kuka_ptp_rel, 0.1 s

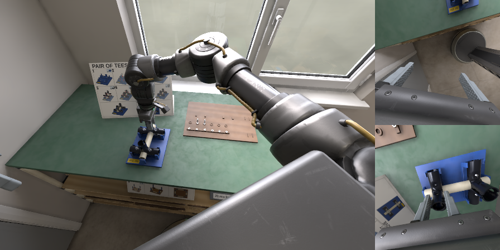R joints 93 4 -110 68 -70 10 97, 600 -69 108, 2 4 -100, -85 53 1, 32. L joints 137 42 -120 127 -73 28 -69, 420 290 334, 0 0 -100, -87 -50 0, 110. Torso joints 764. Base. Camera 119 -32 654, 57 -27 -77, -43 -90 0

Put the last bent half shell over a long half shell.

R: PTP_REL {A1 -0.10, A2 -0.01, A3 -0.03, A4 -0.04, A5 0.07, A6 -0.07, A7 -0.03}
R: GRIP(22.7)
